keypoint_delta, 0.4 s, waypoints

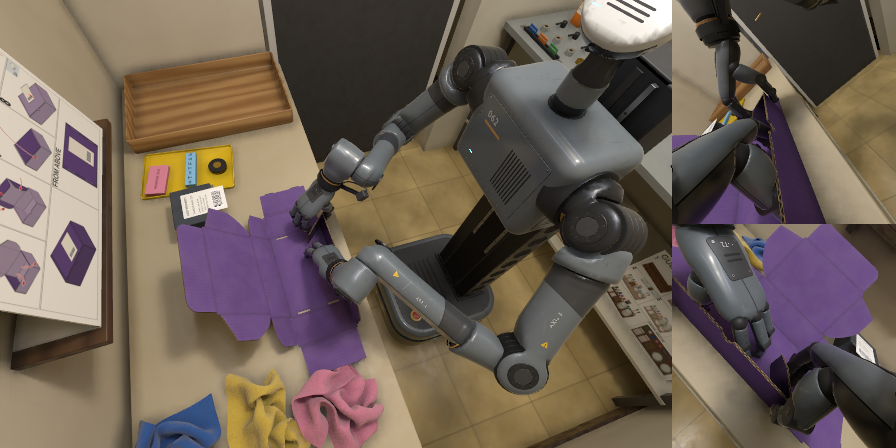R -21 811 461, 11 99 7, -86 13 -49, 33, tips 17 27 123, 26 73 124, 6 80 124, -16 88 121. L 8 841 328, -12 99 -2, 41 3 -91, 96, tips 17 13 122, 29 -106 123, 6 -107 124, -18 -107 121. Base. Camera 857, 3 87 49, 100 -4 0

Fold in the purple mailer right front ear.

R500501492507500502484501492t500486501i500507500m500501501r500494500 L499512501501499506508502493t500494502i500501500m500498500r500500500 B500500500
